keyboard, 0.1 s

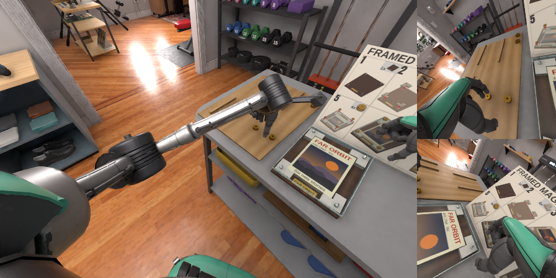R 491 399 304, -8 99 7, 11 -6 99, 39, tips 15 10 124, 15 84 125, 6 44 74, -10 40 66, -21 39 60. L 175 413 414, 4 100 -2, -16 -1 -99, 58, tips 15 -10 124, 23 -85 125, 6 -81 125, -10 -41 66, -21 -39 60. Base. Head 19 42. Camera 1296, -3 75 66, 100 4 0

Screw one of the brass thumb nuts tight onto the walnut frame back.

R> a2 r7 s2 i2 e1 l2 L> a1 f1 w6 x19 thumb 0 -3 0 index 0 5 0 middle 0 -3 0
